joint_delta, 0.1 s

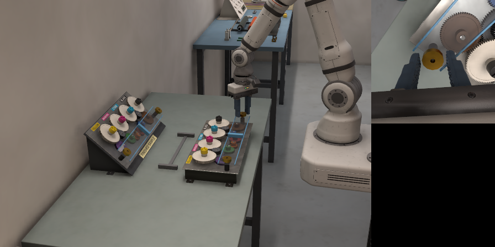R joints 13 14 134 0 33 -152, 412 -84 96, -1 0 -100, 66 75 -1, 36. Torso joints 503. Base. Camera 105 1619 823, 28 -87 -41, -96 -29 -3

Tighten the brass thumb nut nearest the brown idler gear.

R502501499500500499464
